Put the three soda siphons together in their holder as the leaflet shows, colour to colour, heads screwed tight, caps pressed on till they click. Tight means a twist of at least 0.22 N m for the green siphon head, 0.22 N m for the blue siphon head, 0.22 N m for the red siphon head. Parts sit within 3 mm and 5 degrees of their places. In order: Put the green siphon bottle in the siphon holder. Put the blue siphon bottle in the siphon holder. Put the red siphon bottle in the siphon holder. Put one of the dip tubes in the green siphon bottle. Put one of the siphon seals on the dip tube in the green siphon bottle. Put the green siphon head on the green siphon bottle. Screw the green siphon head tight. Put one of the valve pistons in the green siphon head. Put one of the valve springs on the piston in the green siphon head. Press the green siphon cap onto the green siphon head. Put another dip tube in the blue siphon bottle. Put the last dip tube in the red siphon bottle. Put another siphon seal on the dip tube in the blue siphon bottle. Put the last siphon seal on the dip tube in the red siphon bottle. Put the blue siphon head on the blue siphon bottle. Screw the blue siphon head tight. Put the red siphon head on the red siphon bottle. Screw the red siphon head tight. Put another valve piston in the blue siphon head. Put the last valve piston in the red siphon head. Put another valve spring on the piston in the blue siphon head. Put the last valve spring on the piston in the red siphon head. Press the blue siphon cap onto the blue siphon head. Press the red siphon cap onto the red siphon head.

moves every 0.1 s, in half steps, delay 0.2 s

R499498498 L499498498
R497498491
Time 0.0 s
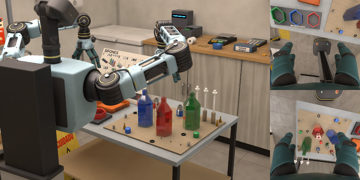C519 R530630664500600500412500547111t519434631i519566631m481566631r481434631e538588589 L437627707500600500588500453112t519566631i519434631m481434631r481566631e365584682

R495498480
R494500458
R492498435 L497500497
R489498408
R486498388
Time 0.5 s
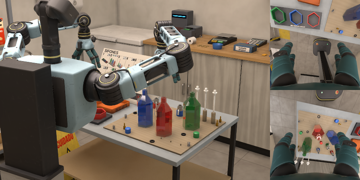C519 R530630662500600500412500547111t519434631i519566631m481566631r481434631e539588586 L437627707500600500588500453112t519566631i519434631m481434631r481566631e365584682

R486500376
R485500372
R484500370
R484498370
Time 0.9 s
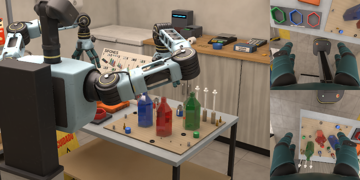C519 R527630643500600501412500547111t519434631i519566631m481566631r481434631e544592567 L437627707500600500588500453112t519566631i519434631m481434631r481566631e365584682

R484498370
R484498370
R484500370
R484500370
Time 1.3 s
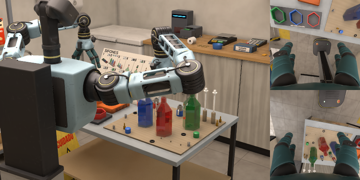C519 R525630622500600501412500547111t519434631i519566631m481566631r481434631e543599548 L437627707500600500588500453112t519566631i519434631m481434631r481566631e365584682

R484500381
R485500395
R487500414e462526428 Le503502501
R491498433e467510442
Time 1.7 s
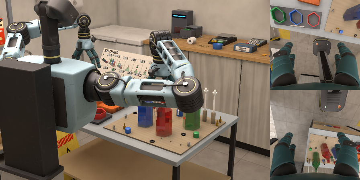C519 R522630601500600502412500547111t519434631i519566631m481566631r481434631e538609532 L437627707500600500588500453112t519566631i519434631m481434631r481566631e365584682

R494498453e473496454
R495498474
hold
hold
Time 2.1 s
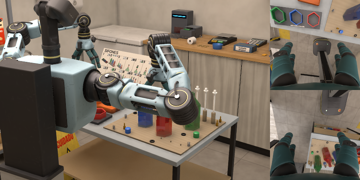C519 R521630591500600501412500547111t519434631i519566631m481566631r481434631e533610523 L437627707500600500588500453112t519566631i519434631m481434631r481566631e365584682

hold
hold
hold
hold
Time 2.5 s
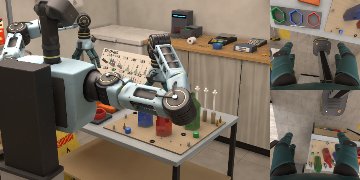C519 R521630590500600500412500547111t519434631i519566631m481566631r481434631e533610523 L437627707500600500588500453112t519566631i519434631m481434631r481566631e365584682

R497498497
hold
R497498497
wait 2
R497496499 L497498499
R497490499e501490502 L497490499e502490499
R497476499e500476500 L497476499e502476499
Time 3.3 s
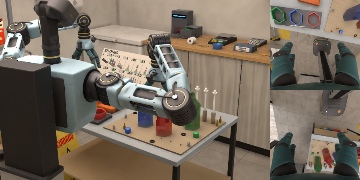C519 R520630590500600500412500547111t519434631i519566631m481566631r481434631e533610523 L437627707500600500588500453112t519566631i519434631m481434631r481566631e365584682

R497462499e500460500 L497462499e502460499
R497448497e501450504 L497448499e502452499
R497438499e505448507 L497438499e504448499
R497442499e505450507 L499442498e504450501
